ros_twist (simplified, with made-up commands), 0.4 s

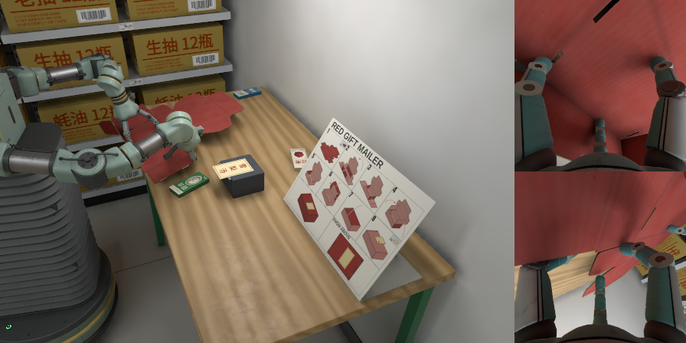R 677 -4 49, 12 70 -71, -19 71 67, 66, tips 0 -41 146, 36 20 147, -35 20 147. L 477 169 20, 24 5 -97, 94 22 25, 142, tips 0 83 146, 71 -41 146, -71 -41 146. Base. Camera 680 -1291 828, 15 80 -58, 98 -18 0

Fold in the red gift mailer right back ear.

right_twist: {linear: {x: 0.000, y: -0.002, z: 0.000}, angular: {x: 0.00, y: 0.00, z: 0.00}}
right_gripper: {position: 0.067}
right_thumb: {thumb_x: 0.000, thumb_y: 0.000, thumb_z: 0.000}
right_index: {index_x: 0.000, index_y: 0.000, index_z: 0.000}
right_middle: {middle_x: 0.000, middle_y: 0.000, middle_z: 0.000}
left_twist: {linear: {x: -0.002, y: 0.038, z: 0.002}, angular: {x: 0.07, y: 0.02, z: -0.29}}
left_gripper: {position: 0.142}
left_thumb: {thumb_x: 0.000, thumb_y: 0.000, thumb_z: 0.000}
left_index: {index_x: 0.000, index_y: 0.000, index_z: 0.000}
left_middle: {middle_x: 0.000, middle_y: 0.000, middle_z: 0.000}
cmd_vel: {linear: {x: 0.000, y: 0.000}, angular: {z: 0.000}}
